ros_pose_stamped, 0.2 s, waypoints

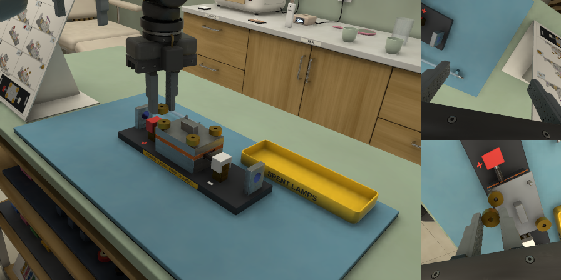R 558 -188 987, 1 0 -100, 90 -44 1, 23. L 626 69 1098, 0 0 -100, 0 100 0, 110. Camera 50 -554 1258, 78 40 -48, 49 -87 7
right_pose: {position: {x: 0.5579, y: -0.1879, z: 0.9871}, orientation: {x: 0.850, y: 0.527, z: 0.004, w: 0.002}}
right_gripper: {position: 0.0234}
left_pose: {position: {x: 0.6255, y: 0.0690, z: 1.0982}, orientation: {x: 0.000, y: 1.000, z: 0.000, w: 0.000}}
left_gripper: {position: 0.1100}

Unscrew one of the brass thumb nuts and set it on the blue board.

right_pose: {position: {x: 0.5239, y: -0.1833, z: 0.9539}, orientation: {x: 0.955, y: 0.297, z: -0.001, w: 0.004}}
right_gripper: {position: 0.0136}
left_pose: {position: {x: 0.6263, y: 0.0698, z: 1.0978}, orientation: {x: 0.000, y: 1.000, z: 0.000, w: 0.001}}
